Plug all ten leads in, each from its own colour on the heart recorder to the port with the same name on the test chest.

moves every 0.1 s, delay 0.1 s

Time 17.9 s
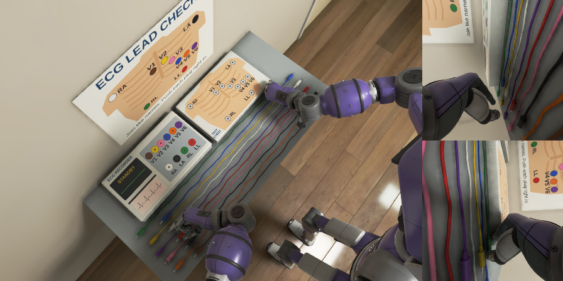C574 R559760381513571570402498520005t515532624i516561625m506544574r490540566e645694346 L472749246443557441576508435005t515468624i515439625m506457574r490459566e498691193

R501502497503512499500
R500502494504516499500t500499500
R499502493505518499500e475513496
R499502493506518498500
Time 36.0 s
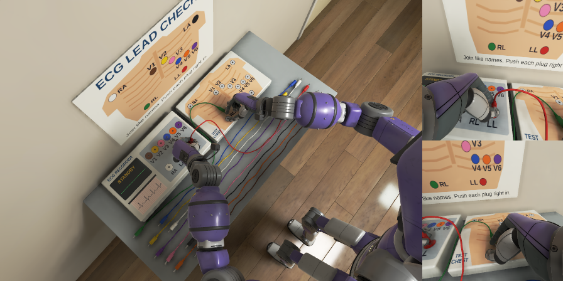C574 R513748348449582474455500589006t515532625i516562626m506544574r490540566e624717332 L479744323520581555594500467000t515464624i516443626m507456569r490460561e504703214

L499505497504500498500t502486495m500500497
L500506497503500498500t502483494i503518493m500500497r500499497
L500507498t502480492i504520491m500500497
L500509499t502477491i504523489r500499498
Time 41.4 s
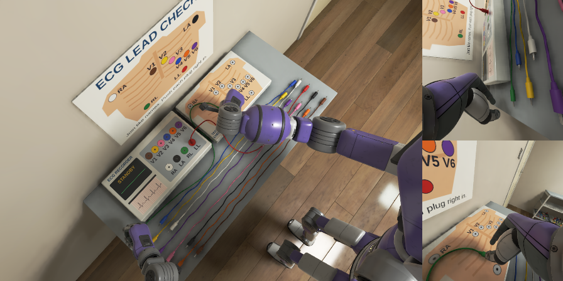C574 R508741356474595517554500584007t514531625i515563626m506544574r490540566e581705315 L429748243430571496508502400005t515468624i516438625m506457574r490460566e503680167

R499511500
R499514500
R499514500
R499511500
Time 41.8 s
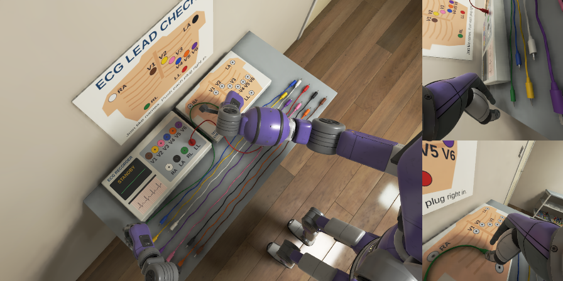C574 R507746356474595517554500584007t514531625i515563626m506544574r490540566e581706314 L429748243430571496508502400005t515468624i516438625m506457574r490460566e503680167

R499510501
R499508501
R499506500 L500501500
R499504500
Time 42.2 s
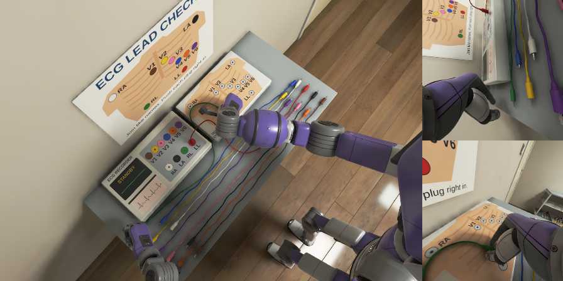C574 R507751356474595517554500584007t514531625i515563626m506544574r490540566e580706313 L429748243430571496508502400005t515468624i516438625m506457574r490460566e503680167

Rt501499500
hold
hold
Rt501504500i501495500
hold
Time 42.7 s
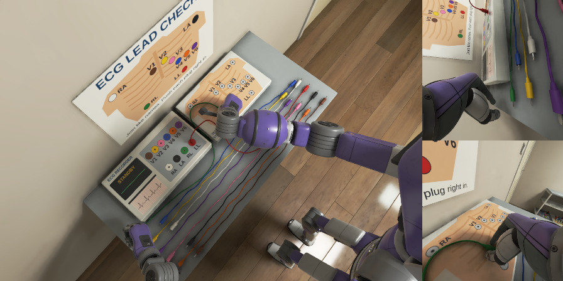C574 R507751356473595517554500584007t514531624i515563626m506544574r490540566e580706312 L429748243430571496508502400005t515468624i516438625m506457574r490460566e503681167

Rt501505500i501494500
Rt500505500i500494500
Rt501505500i500499500
Rt501505498i501496498
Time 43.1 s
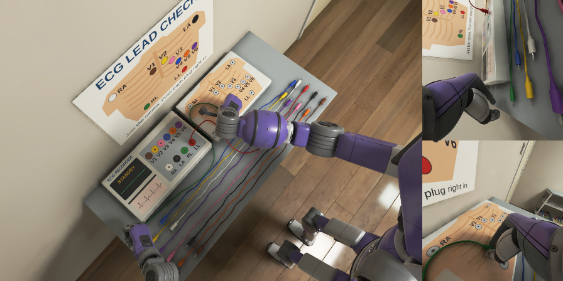C574 R506751356473595516553500585002t515533625i516558626m506544574r490540566e580706312 L429748243430571496508502400005t515468624i516438625m506457574r490460566e503681167

R501504501t501509497i501492497m500500497r500500498
Rt501512495i502488495r500500497
Rt501512496i502489496m500500497
Rt501512496i502489496m500500497r500500497
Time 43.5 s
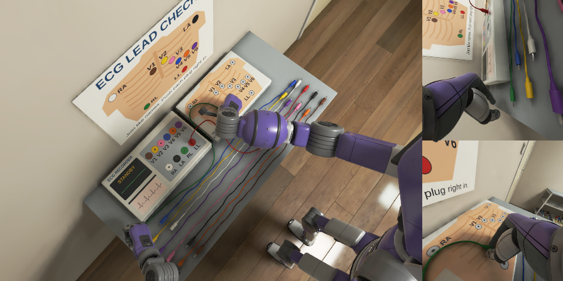C574 R506751356473595517553500585001t515534624i516556625m506544572r490540564e580706312 L429749243430571496508502400005t515468624i516438625m506457574r490460566e503681167

Rm500500497r500500497
Rm500500497
Rm500500497r500500497
R501502501
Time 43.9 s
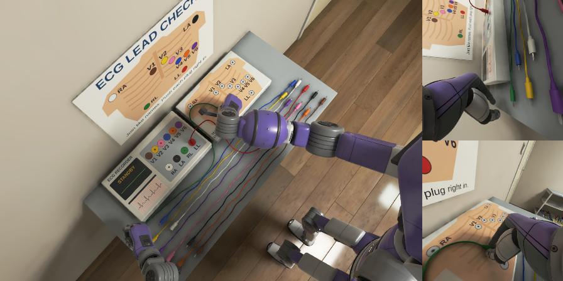C574 R506751356473595517554500584001t515534624i516556625m507544568r490540560e580706312 L429748243430571496508502400005t515468624i516438625m506457574r490460566e503681167

R501500501m500500497r500501497
R502498502500498499500
R504496504500495500500t501513496m500500497
R507495506500490500500t501509498i501493498m500501498r500501499
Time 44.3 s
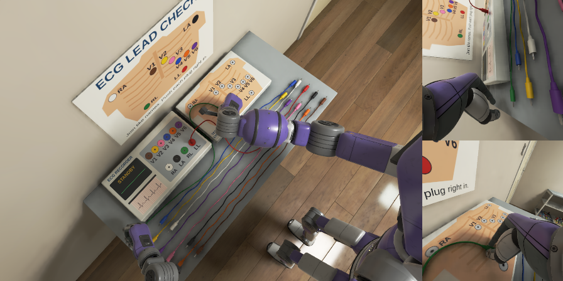C574 R507750356474595516552500586000t515535624i516556625m507544565r490541557e580706313 L429749243430571496508502400005t515468624i516438625m506457574r490460566e503681167

R510495508500485500500t501506499i500496499
R511497509500482500500m500500501r500501501e531510522
R511498511500481500500i501494498m500499502
R512498511500481500500r500500502
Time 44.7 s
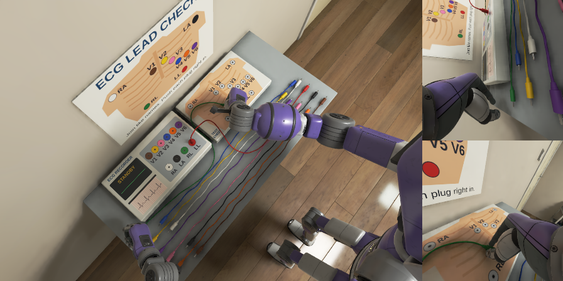C574 R511749360471595510530500595001t515535624i516557626m507545564r490542557e591711320 L429748243430571496508502400005t515468624i516438625m506457574r490460566e503681167

R512497510500481500500m500500502
R512497510500481500500i501495498
R512498511499481500500
R512499511499481500500
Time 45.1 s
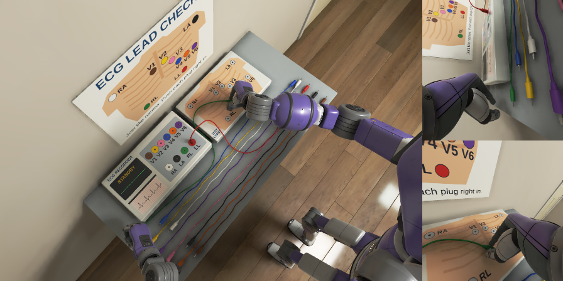C574 R516748364469595501502499600001t515535625i516557625m507544566r490542559e604713328 L429748243430571496508502400005t515468624i516438625m506457574r490460566e503681167

R512500512500481501500
R512501511500481501500e527494515
R512502511500481500500
R512502512500481500500t501507498i501493498
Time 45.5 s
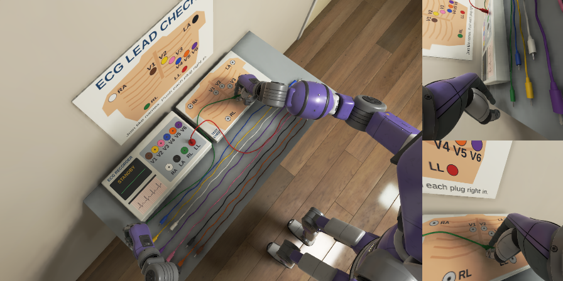C574 R522748369470595492472499596001t515535625i516557625m507544566r490542559e616712334 L429749243430571496508502400005t515468624i516438625m506457574r490460566e503681167

R512502511499481500500t501506498i500494498m500500499
R511502511499481500500t501508498i500493498
R511502512500481501500t501509497i501492497m500500498r500500499
R510503510500483501500t501510497i501491497r499501498
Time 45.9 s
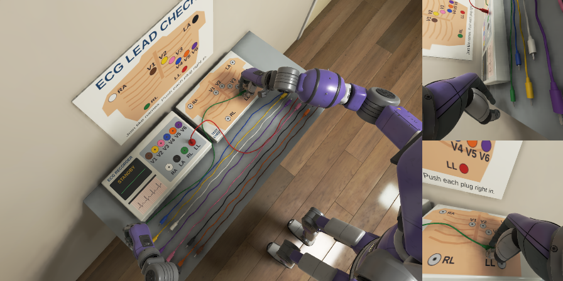C574 R527749373474595483446500584001t515535624i516557625m507544566r490542559e624708339 L429748243430571496508502400005t515468624i516438625m506457574r490460566e503681167

R508505508500486500500t502511497i502490497m500500498
R505505505500489500500t501509497i501491497
R502505502500494500500t501506498i501494498
Rt501505499i501495499m500500501r500499501
